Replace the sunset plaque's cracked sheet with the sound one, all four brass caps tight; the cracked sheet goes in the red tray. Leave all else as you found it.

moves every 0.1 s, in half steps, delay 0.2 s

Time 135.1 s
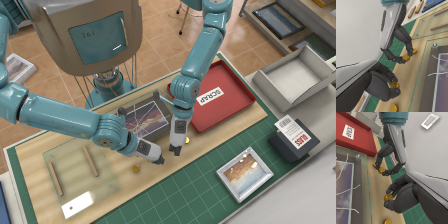C563 R498676298500600501594501467016t514532624i525562626m506564625e411598317 L519676310501600501508499600016t516468624i524439626m507437625e546607398

R500516500t502511496i498492497m501495498 L500516500
R500508500 L500508500
hold
Rt502512497i498493498
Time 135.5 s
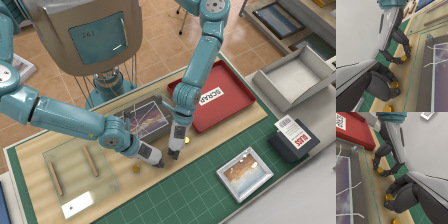C563 R498681298500600500593500463017t514531624i524561626m507564625e413599317 L519681310501600500511499599016t516469624i524439626m507437625e546610398

hold
hold
hold
Rt501506498i499496499m500498499 Lt500491498i499505499m500504499
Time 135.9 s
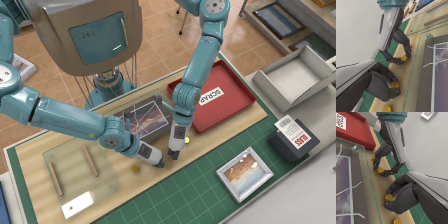C563 R498681298500600500593500463017t515531624i524562626m507563625e413599317 L519681310501600500511500599016t516469624i524439626m507437625e546610398

Rt499500500i500499500m500499500 Lt500501500i500501500m500501500
Rt500499500i500501500m500501500 Li500499500m500499500
Rt500499500i500502500m500502500 Lt501501500i500498500m500498500
Rt500498500i500503500m500503500 Lt501501500i500497500m500497500
